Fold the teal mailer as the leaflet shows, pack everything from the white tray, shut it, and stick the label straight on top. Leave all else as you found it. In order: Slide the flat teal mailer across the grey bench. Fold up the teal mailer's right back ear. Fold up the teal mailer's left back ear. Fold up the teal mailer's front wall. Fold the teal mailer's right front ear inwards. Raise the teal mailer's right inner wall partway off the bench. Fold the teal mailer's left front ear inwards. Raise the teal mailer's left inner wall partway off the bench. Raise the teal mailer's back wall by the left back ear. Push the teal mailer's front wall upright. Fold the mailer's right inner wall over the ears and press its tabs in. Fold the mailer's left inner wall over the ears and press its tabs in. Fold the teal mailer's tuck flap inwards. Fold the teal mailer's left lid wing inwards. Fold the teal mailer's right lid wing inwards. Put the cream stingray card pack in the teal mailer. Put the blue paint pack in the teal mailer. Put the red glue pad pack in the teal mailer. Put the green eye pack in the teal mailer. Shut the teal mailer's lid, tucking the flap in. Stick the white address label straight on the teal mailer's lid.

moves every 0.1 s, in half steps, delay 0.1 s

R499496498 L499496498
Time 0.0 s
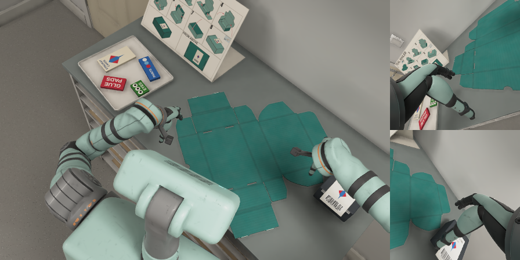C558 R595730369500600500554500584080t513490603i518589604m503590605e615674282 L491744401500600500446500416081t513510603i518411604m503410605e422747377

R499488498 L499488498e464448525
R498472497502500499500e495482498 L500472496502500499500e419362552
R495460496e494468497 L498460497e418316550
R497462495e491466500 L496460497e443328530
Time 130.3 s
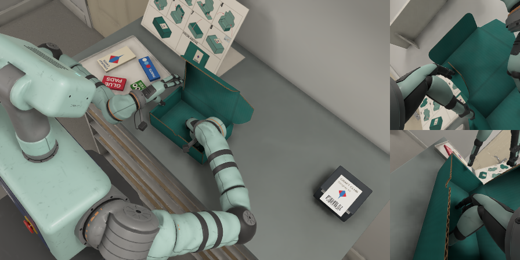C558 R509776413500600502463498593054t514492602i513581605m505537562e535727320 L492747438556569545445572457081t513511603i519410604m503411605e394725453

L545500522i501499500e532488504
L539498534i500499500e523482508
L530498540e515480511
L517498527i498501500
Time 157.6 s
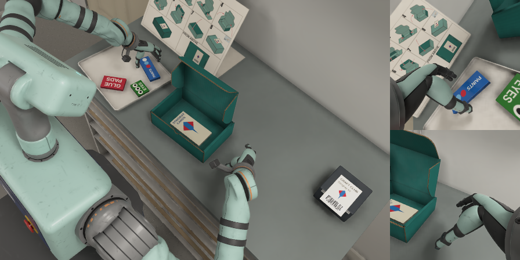C558 R541748379474585545571485568061t513490603i513589604m505537562e518743276 L467768488500600500410500456068t513501604i518421606m504419605e387682464

L498522497t500495500i500501500m500502500
L498522497t500498500m500502500
L499520498
L499512498
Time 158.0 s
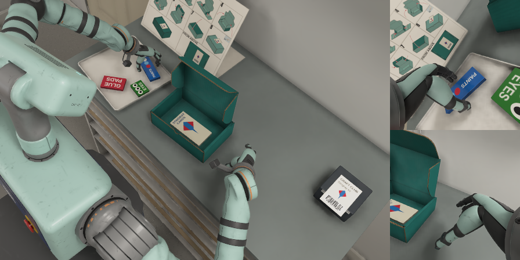C558 R541748379474585545571485568061t513490603i513589604m505537562e518743276 L467773488500600500410500456060t513496604i518424605m504423605e388686464

hold
hold
Lt500497500i500504500m500503500
Lt500495500i500506500m500505500
Li500506500
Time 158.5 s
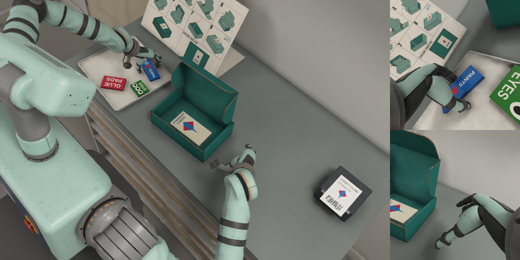C558 R541748379474585545571485568061t513490603i513589604m505537562e518743276 L468775488500600500410500456059t513496604i518426605m504424605e389687464

Lt500495500i500506500m500505500
Lt500495500i500506500m500505500
Lt500495500
Lt500495500i500505500m500504500
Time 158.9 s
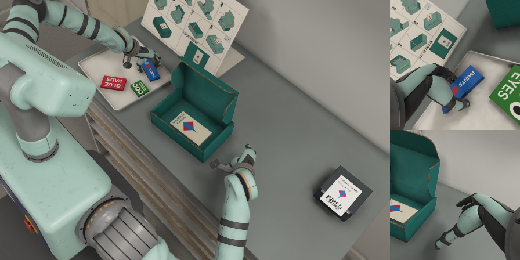C558 R541748379474585545571485568061t513490603i513589604m505537562e518743276 L468775488500600500410500455048t513492604i518432605m504431605e389687464

Lt500495500i500505500m500504500
Li500505500m500504500
Lt500496500i500505500m500504500
Lt500501500i500499500m500501500
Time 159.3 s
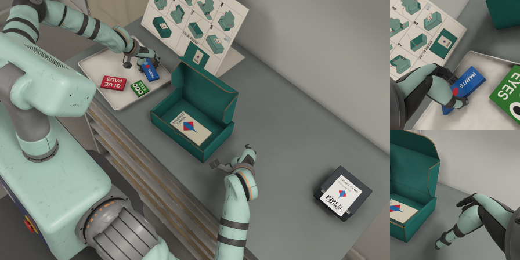C558 R541748379474585545571485568061t513490603i513589604m505537562e518743276 L468775488500600500410500455040t513489605i518436605m504436605e389687464

Lt500496500i500502500
Lt500491499i500504499m500501500
Lt501488498i500507499m500502499
Lm500503499
Lt501489498i500508499m500504499
hold
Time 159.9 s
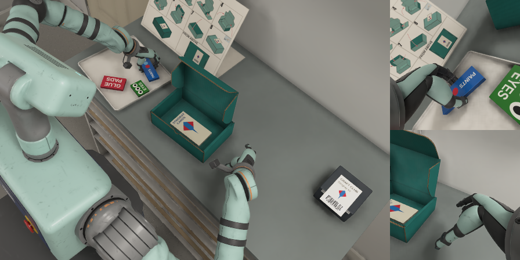C558 R541748379474585545571485568061t513490603i513589604m505537562e518743276 L468775488500600500410500455037t513487604i518437605m504436605e389687464

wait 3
L499476498e504480502
L497450495e496460501
L482428478
L470416457
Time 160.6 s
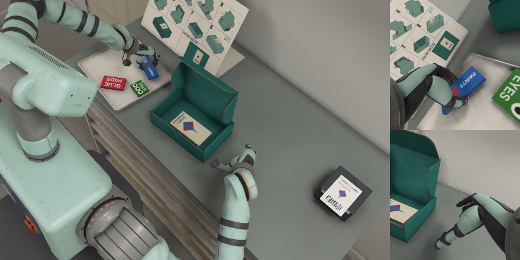C558 R541748379474585545571485568061t513490603i513589604m505537562e519743276 L467770488500600500410500455037t513487604i518437605m504436605e388683464

L470422436
L480434419
L496458407
L512480399
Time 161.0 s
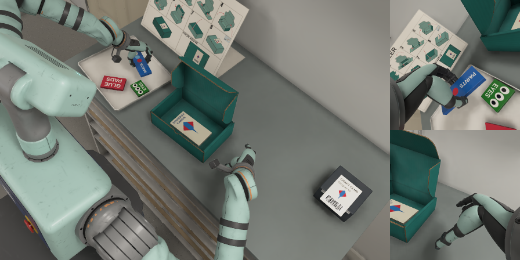C558 R540747378474585545571485568061t513490603i513589604m505537562e519743276 L462754475500600501411501455037t513487604i518437605m504436605e376674461

L520492396
L524496395e541514510
L534498398497498500500e562516512
L543498404499492498500e586520511
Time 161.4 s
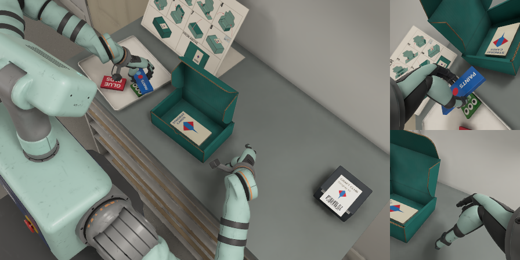C558 R541748379474585545571485568061t513490603i513589604m505537562e519743276 L466752453500600501411500455037t513487604i518437605m504436605e380675462

L556498412500486500500e607526506
L569496420498480501500e624524496
L574496424498478501500
L576496427500478500500
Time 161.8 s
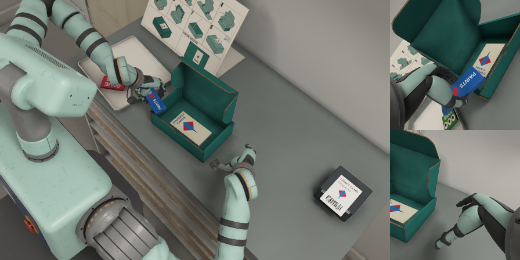C558 R541747379474585545571485568061t513490603i513589604m505537562e519743276 L478752433500600500416500446037t513487604i518437605m504436605e403680463

L582496440500476497500
L589498460500476497500
L593506486500478500500
L587520505500480500500
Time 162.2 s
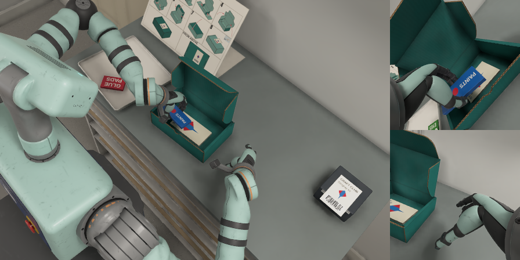C558 R541748378474585545571485568061t513490603i513589604m505537562e519743276 L497752420500600500427500432037t513487604i518437605m504436605e430684455

L553546509500488497500
L517568507500496497500
L499566506
L493554505e501534492
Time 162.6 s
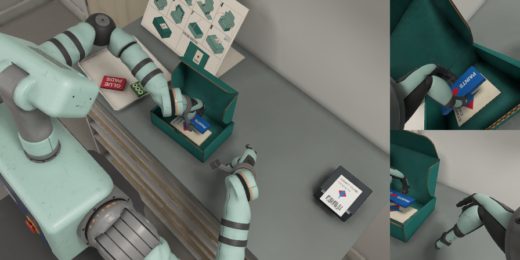C558 R541748378474585545571485568061t513490603i513589604m505537562e519743276 L510762421499600500434499425037t513487604i518437605m504436605e440692448

L496540501
L497526500
L496514501
hold
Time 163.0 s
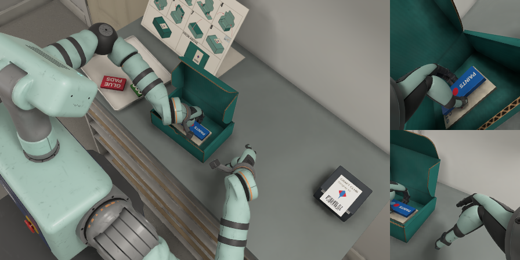C558 R541748378474585545571485568061t513490603i513589604m505537562e519743276 L510772421500600500434500425037t513487604i518437605m504436605e440698446

hold
hold
hold
hold
L497496502
